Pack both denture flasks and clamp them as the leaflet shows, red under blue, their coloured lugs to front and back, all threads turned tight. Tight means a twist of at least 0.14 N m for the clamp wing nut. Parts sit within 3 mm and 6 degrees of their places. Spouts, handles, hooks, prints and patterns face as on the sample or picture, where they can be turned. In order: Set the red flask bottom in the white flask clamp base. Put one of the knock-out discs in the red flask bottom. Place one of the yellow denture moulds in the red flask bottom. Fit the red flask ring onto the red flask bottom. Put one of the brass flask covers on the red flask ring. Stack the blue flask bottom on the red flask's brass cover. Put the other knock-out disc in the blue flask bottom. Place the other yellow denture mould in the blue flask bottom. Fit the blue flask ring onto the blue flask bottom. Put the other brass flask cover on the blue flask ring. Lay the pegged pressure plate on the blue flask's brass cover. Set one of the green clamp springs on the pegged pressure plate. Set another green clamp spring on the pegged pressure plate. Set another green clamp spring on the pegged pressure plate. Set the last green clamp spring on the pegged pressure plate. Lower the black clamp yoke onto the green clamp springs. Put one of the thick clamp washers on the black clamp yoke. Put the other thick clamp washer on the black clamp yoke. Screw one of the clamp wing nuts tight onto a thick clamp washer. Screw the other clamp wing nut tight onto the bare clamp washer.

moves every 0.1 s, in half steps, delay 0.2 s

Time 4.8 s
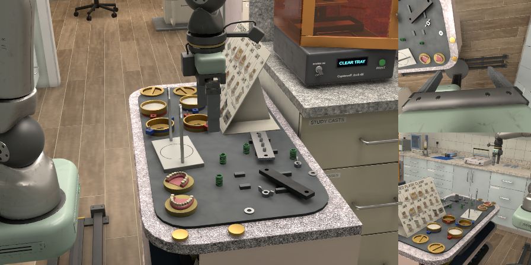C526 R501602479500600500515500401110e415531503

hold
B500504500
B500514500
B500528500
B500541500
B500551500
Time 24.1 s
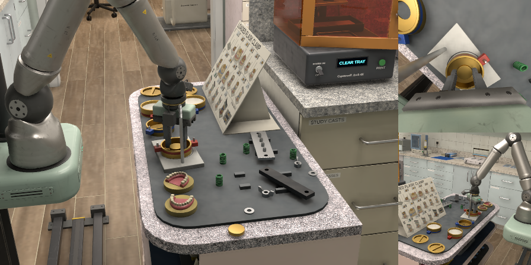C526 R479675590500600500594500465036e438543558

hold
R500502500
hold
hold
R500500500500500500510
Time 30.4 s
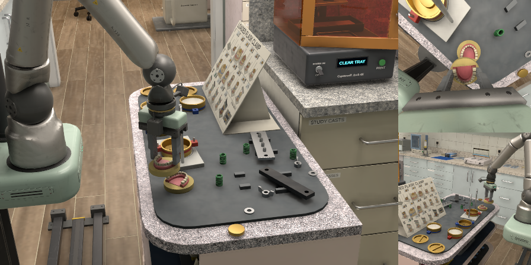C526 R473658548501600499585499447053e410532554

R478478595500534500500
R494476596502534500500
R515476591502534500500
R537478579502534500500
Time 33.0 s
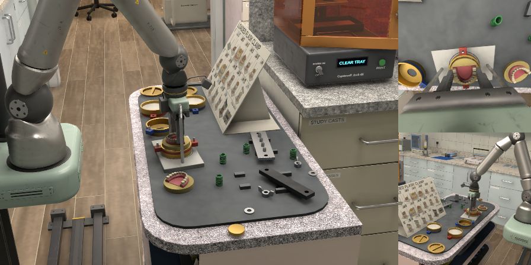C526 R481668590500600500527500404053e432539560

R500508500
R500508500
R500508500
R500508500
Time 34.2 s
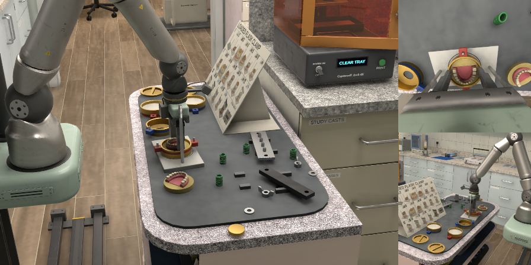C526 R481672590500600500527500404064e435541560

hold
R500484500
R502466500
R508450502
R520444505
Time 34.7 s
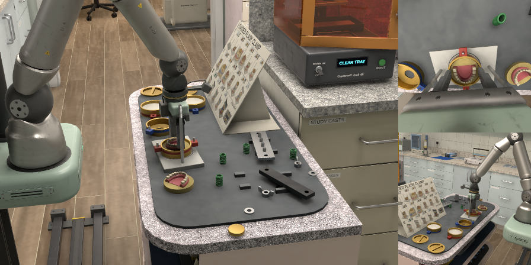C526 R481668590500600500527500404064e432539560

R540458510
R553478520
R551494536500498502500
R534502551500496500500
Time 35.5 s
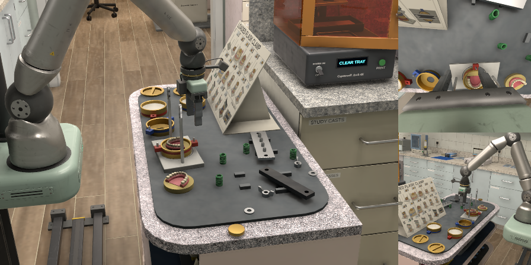C526 R491660608500600500534500406064e437542565

R457504588500484500500
R455504588500484500516e507508534
R451504588500484500500e509510534
R451506586502484500512
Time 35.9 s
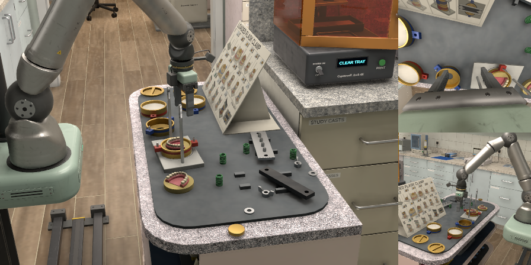C526 R482661628500600499545500411089e439544574

R449504586502484500500
R447504586500484500503
R449506586500484500500
R449506584500484500500
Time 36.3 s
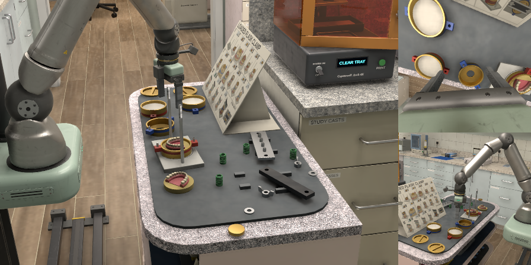C526 R470662647500600500556500417104e440546584

R453510576500484500500
R459514566500486500500
R474518543502492500500
R487520522502496500500
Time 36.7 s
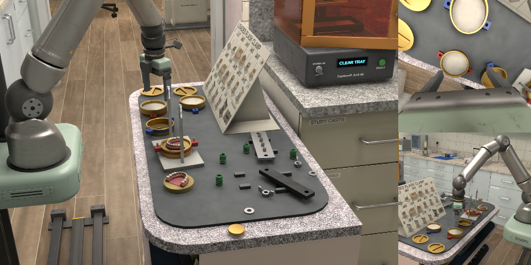C526 R460664664500600499565499424104e441551595

R496512506
R498504502
hold
R500500500
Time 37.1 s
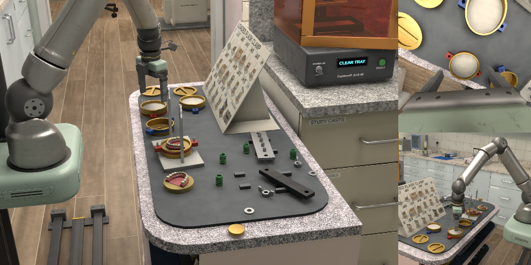C526 R458667667500600500567500425104e441552597

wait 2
R500512500
R498524500
R498538502
R498544500500498500500
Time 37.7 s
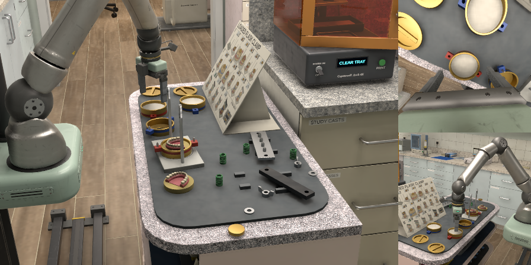C526 R458669667500600500566500425104e442553598

R500540500e520522513
R500526500
R500514500
hold
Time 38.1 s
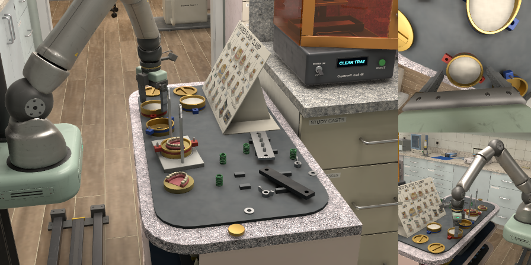C526 R457677667500600500567500426104e446557601

hold
R500500500500500500474
hold
hold
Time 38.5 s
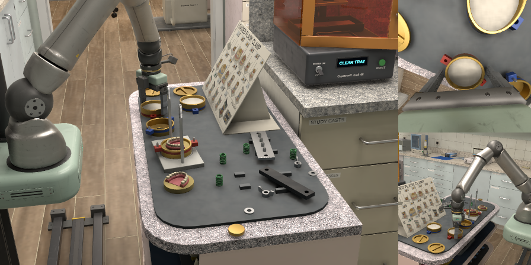C526 R457678667500600500567500426104e446558602

hold
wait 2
R500484500500502500500
R502466498500504500500
R508444492500514500500
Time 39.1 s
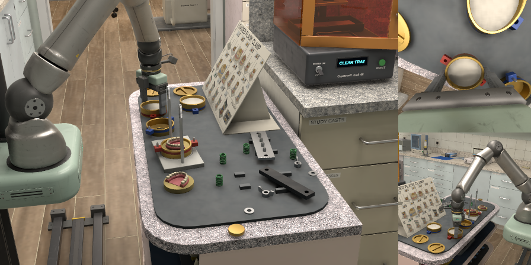C526 R457678667500600500567500426087e445557601

R519428481500524500500
R536434461500530500500
R550450444500534500500
R561472432500536500500
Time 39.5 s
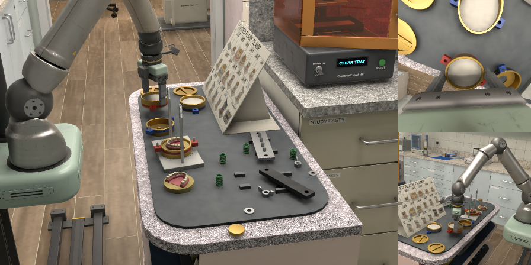C526 R460665664500600500557500418087e440550594

R565486428500536500500
R567494427500534500500
R567496425500534500500
R565498424500534500500
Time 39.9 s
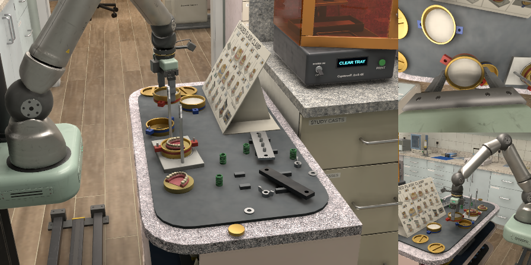C526 R474660649500600500532500405087e440546585

R563498422498534500500e511500464
R559498420498534500500
R555498416500536500500
R545496414500536498500
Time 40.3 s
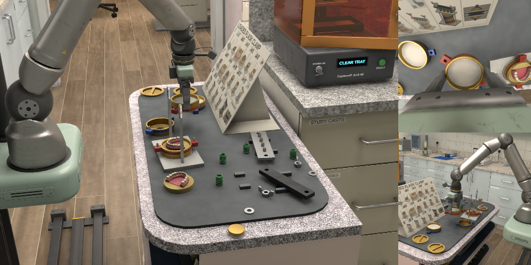C526 R489660632500600500506500400087e442546577

R534496409500534498500
R514498406500534500500
R492498408500534500500
R461496418498534500500
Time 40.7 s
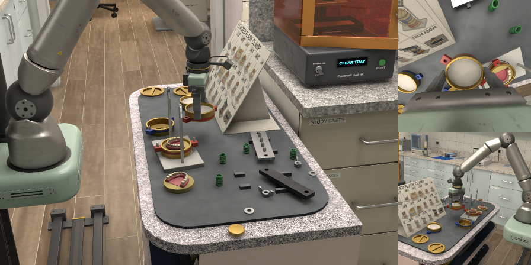C526 R498660612500600500479500402087e440544570

R437498434500534500500
R428502447500532500500
R432506455500528502500
R453512472500520502500
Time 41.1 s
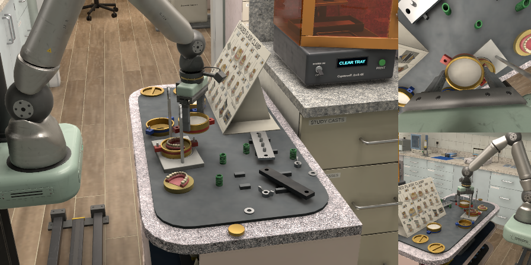C526 R488661595500600500454501411087e428538566

R475514485498512500500
R490508496
R498502498
hold
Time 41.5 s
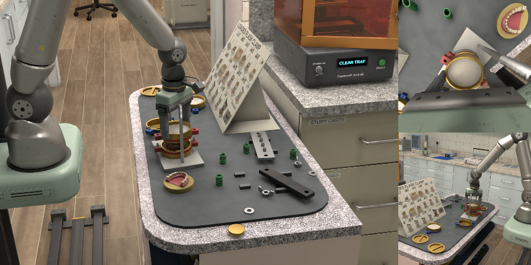C526 R479664590500600500442500418087e425536566

hold
hold
R500498500502500500500
R502500500
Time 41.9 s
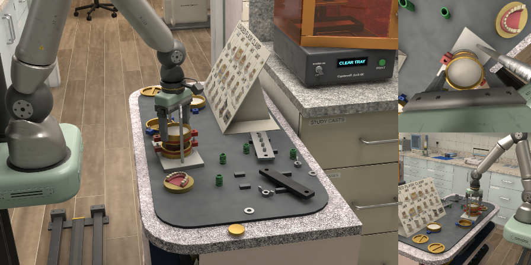C526 R479664590500600499443500418087e425537566

R504504498500500502500
R504506498500500502500
R500508500
R498508500
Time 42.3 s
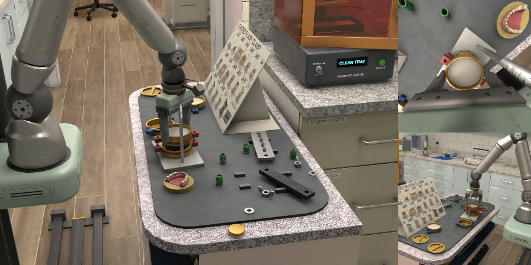C526 R480665589499600500443500418087e427537566

R500506500
R500496500
hold
R500494500
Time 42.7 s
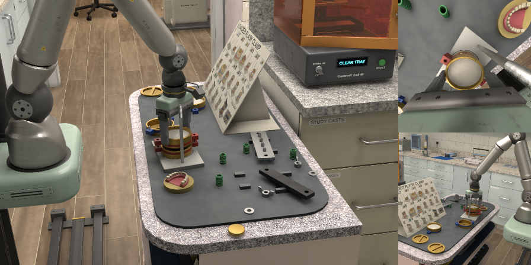C526 R480666589499600500442500418087e428538566

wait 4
R498496500
R498498500
R498502500
R500506500
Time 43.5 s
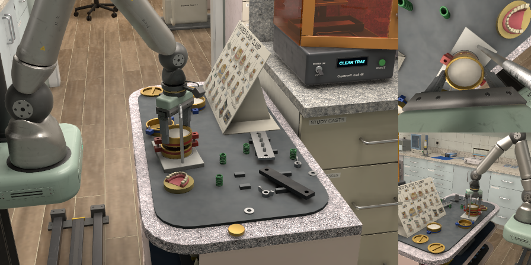C526 R480666589499600500443500418087e427537566

R500506500
R500504498
R500504498
R500504500
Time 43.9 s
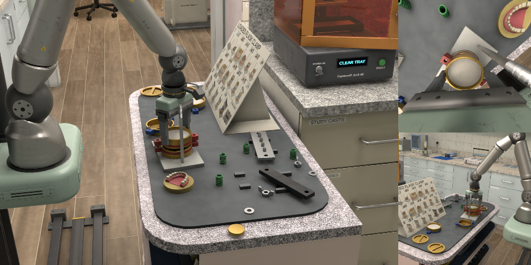C526 R480667589499600500442500418087e429538566

R500504500
R500504500
hold
R500498500
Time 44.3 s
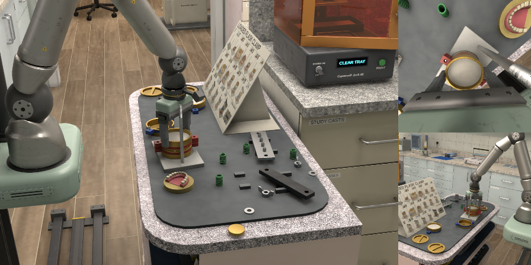C526 R480669589499600500442500418087e430538566

hold
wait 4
R500500500500500500511
hold
hold
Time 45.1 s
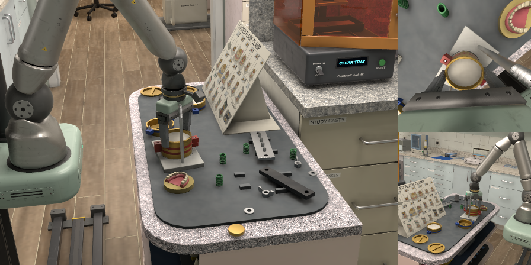C526 R480669589499600500442500418089e430538566

hold
R500484500
R502466502
R514460513502504502500
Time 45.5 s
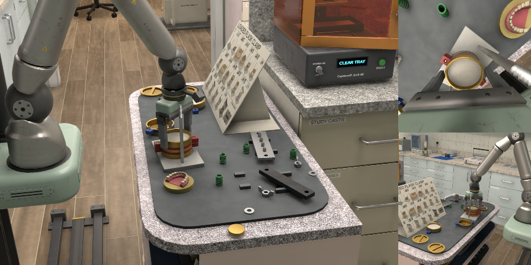C526 R480667589499600500442500418098e429538566

R527466527504508504500
R548480548504510506500
R557492568506510508500
R549500588508512508500
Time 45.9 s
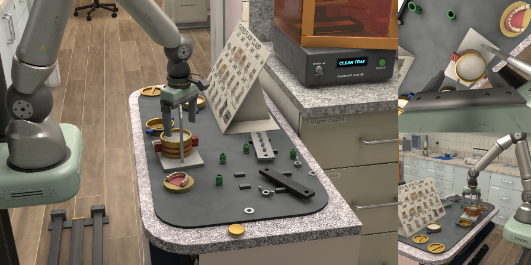C526 R486660596497600502438500421098e429538567

R530502599508512506495
R516502607506512506500
R508502608508512506485
R500502610508514506500
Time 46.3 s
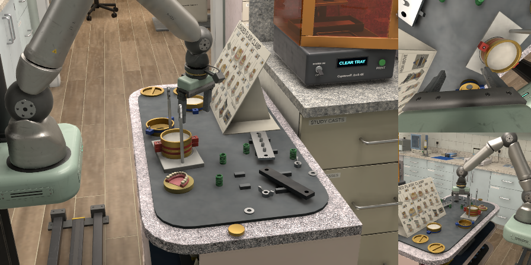C526 R493660617491599508432499427093e440545574

R496502610508514506485
R492502612508512506500e525526537
R488502610508512506484
R488502610510512504500
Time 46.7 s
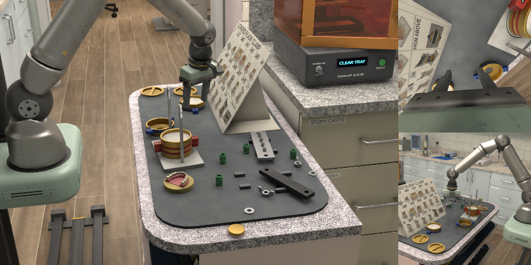C526 R492661642487598514425499434063e446550583

R486502610510512504485
R484502607510514506500
R484502609510514506493
R484500609510512504500
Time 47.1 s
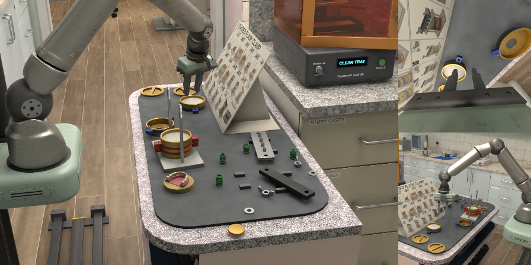C526 R489661666484596522418499442032e449557594

R484500609510512504500
R484502607510512504500
R484504607510512504500e506540550
R484506601508512504500e504542550
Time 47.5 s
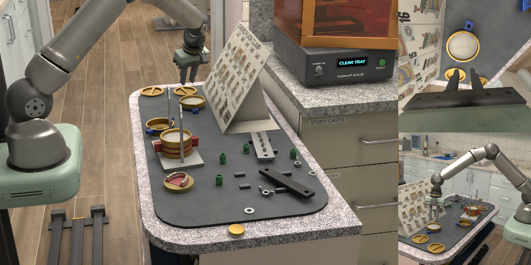C526 R485661690482594530413500450025e450564606

R487510588508512502500e500540548
R492516560506508502500
R497520530504504500500
R500514512
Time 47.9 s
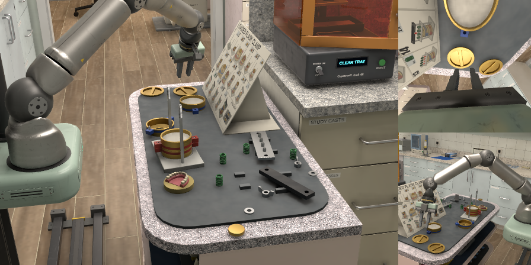C526 R481664709482592536410499457025e451573616

R498504504502500500500
hold
hold
hold
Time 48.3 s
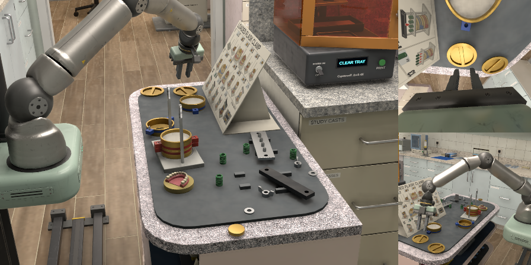C526 R481666710483591537409500458025e451575617

hold
R502508500500498500500
R504516500500496500500
R506530500500496500500
R506540502500496500500
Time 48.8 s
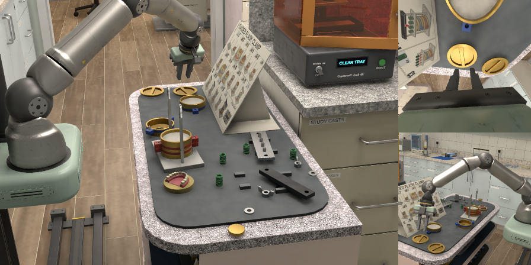C526 R482667711482591537410500456025e452576617

R504544502500496500500
R500542500
R500532500
R500522500
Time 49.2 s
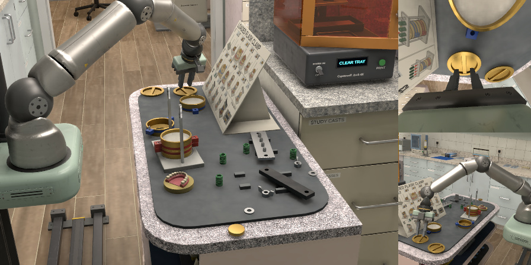C526 R482677711481591536411500454025e454582619

hold
hold
R500500500500500500475
hold
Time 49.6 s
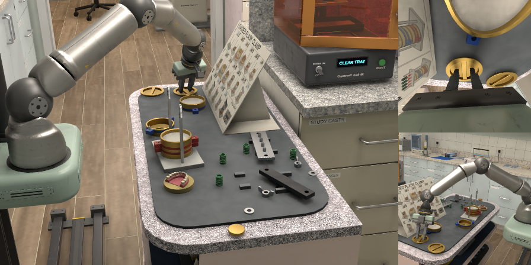C526 R482679711481591536411500454025e455583620

hold
hold
hold
hold
R500486500
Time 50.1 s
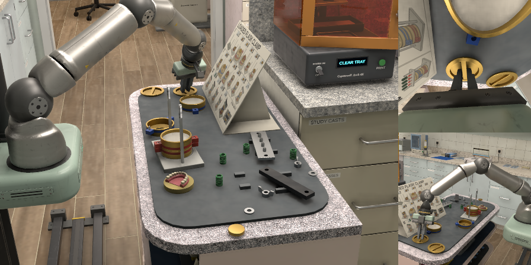C526 R483679711481591536411500455010e455583620

R500468496500496500500
R505452480500488500500
R510446458500480500500
R517454431500476500500
R521468411500472500500
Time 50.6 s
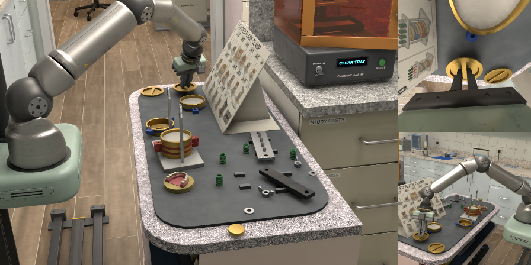C526 R483672708479591535414500449010e455578615

R524480403500470500500
R522488399500470502500e525482435
R522492399500470502500e525486435
R526492399500470500500e518486441
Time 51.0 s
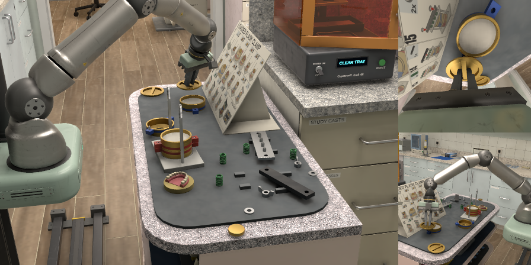C526 R488666688473591530427500432010e459572602

R524490399500470500500e514486445
R522492399500470500500e512488446
R522492397500470500500e508488446
R520492399500470500500e506490448
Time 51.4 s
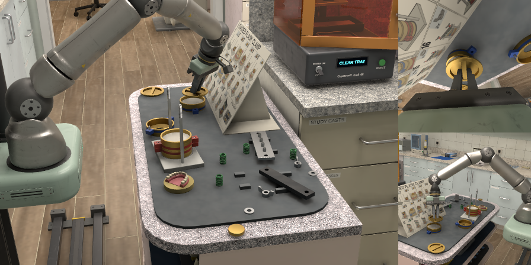C526 R493664666466591523445500417010e463568589

R518492399498470500500
R516492397498472502500
R512490394500472502500
R508490396500470500500
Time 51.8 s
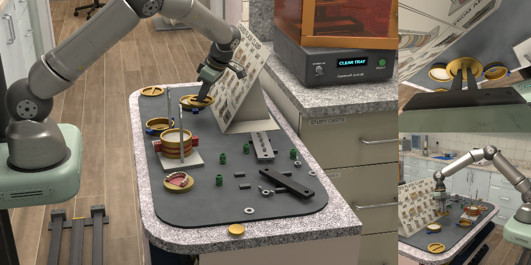C526 R498663643462591514465500406010e463566577

R502490396498470500500
R494490398498470500500
R484490397500470500500e480474449
R472490401500470500500
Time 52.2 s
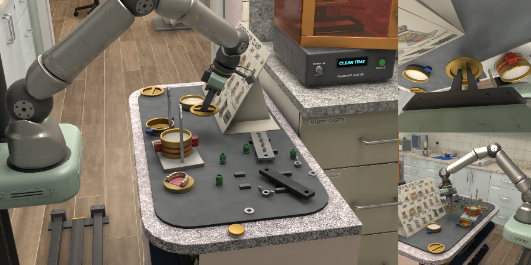C526 R499661620460591505487500401010e461561567

R453490412500470500500
R437490426500472500500
R430494439498474500500
R434500451498476502500
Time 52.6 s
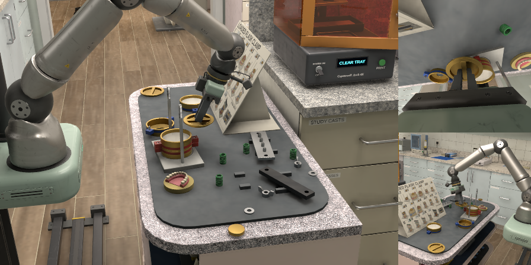C526 R491659599460591496510501401010e452552558

R455508470500482502500
R477514483500490500500
R492512494
hold
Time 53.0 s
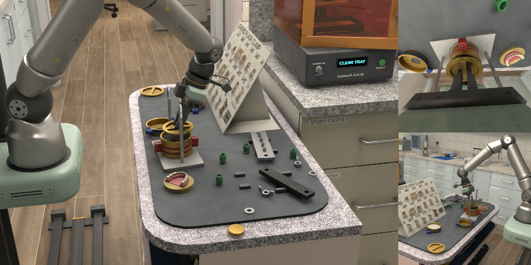C526 R479660589461591490526500403010e446548556

hold
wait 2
R500500500
R500504500500500502500
R502506502
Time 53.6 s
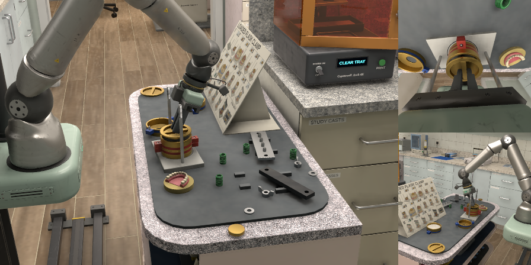C526 R479661589461591489527500404010e446548556

R502506502
R500506500
R500506500
R500506500
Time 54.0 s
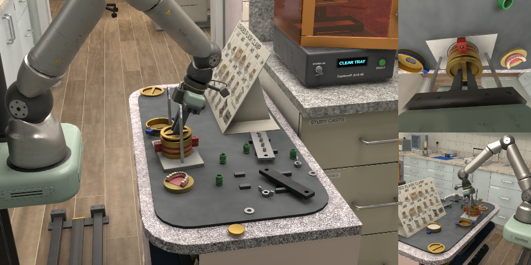C526 R479663589460591489527500404010e448549556

R500506500
R500504500
hold
hold
